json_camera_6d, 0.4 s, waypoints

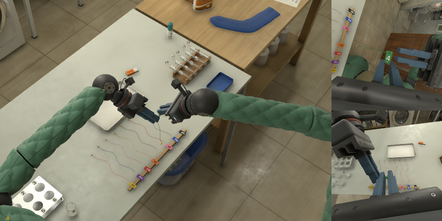R -12 -2 1527, -64 12 76, 48 -71 52, 8. L -41 30 1532, 76 51 41, 56 -20 -80, 14. Camera 1559, 3 -60 -80
{"right": {"position": [-0.012, -0.002, 1.527], "rotation": [-0.597, -0.694, -0.403, 0.478, -0.711, 0.516], "gripper": 0.008}, "left": {"position": [-0.041, 0.030, 1.532], "rotation": [0.327, -0.837, 0.439, 0.564, -0.200, -0.802], "gripper": 0.014}}

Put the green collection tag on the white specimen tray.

{"right": {"position": [0.000, 0.007, 1.529], "rotation": [-0.549, -0.727, -0.412, 0.504, -0.682, 0.530], "gripper": 0.015}, "left": {"position": [-0.041, 0.030, 1.532], "rotation": [0.327, -0.837, 0.439, 0.564, -0.200, -0.801], "gripper": 0.000}}
